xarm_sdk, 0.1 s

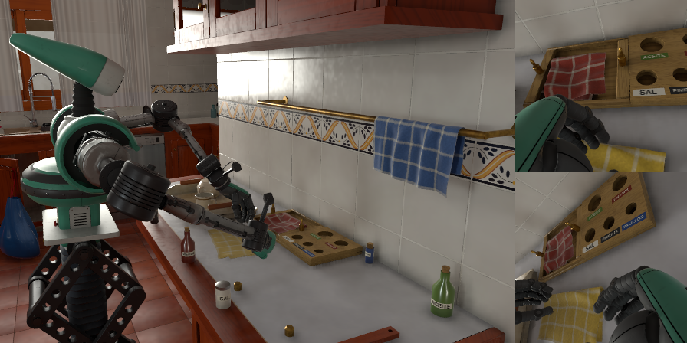R 413 -255 122, -11 97 -20, 87 0 -49, 34, tips 16 22 125, 21 71 125, 4 71 125, -12 71 122, -28 73 109. L 477 -82 99, 4 -35 -94, -91 -41 12, 32, tips 16 -24 125, 21 -70 125, 4 -70 125, -13 -71 122, -27 -73 109. Base. Camera -90 -1316 591, 43 87 -23, 89 -45 -1
right.set_servo_cartesian([413.0, -255.3, 121.9, -112.1, -58.0, 25.5])
right.set_gripper_position(301)
right.move_thumb(15.6, 22.0, 124.8)
right.move_index(20.9, 71.2, 125.4)
right.move_middle(3.9, 70.8, 125.3)
right.move_ring(-12.1, 71.2, 121.6)
right.move_little(-27.8, 73.4, 109.3)
left.set_servo_cartesian([477.4, -81.8, 99.4, 172.9, -19.5, -63.5])
left.set_gripper_position(280)
left.move_thumb(15.5, -23.6, 124.7)
left.move_index(20.9, -70.1, 125.3)
left.move_middle(4.2, -70.3, 125.0)
left.move_ring(-12.7, -70.7, 121.7)
left.move_little(-27.1, -72.9, 109.2)
base.move(0.0, 0.0, 0.0)

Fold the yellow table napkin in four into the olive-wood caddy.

right.set_servo_cartesian([413.6, -257.6, 121.2, -116.0, -60.1, 30.3])
right.set_gripper_position(300)
right.move_thumb(15.5, 22.3, 124.8)
right.move_index(20.9, 71.1, 125.4)
right.move_middle(3.8, 70.7, 125.3)
right.move_ring(-12.1, 71.1, 121.7)
right.move_little(-27.8, 73.2, 109.3)
left.set_servo_cartesian([479.4, -87.9, 94.9, 174.7, -18.3, -67.6])
left.set_gripper_position(281)
left.move_thumb(15.3, -23.1, 124.6)
left.move_index(20.9, -70.7, 125.3)
left.move_middle(4.2, -70.9, 125.0)
left.move_ring(-12.8, -71.5, 121.8)
left.move_little(-27.2, -73.5, 109.2)
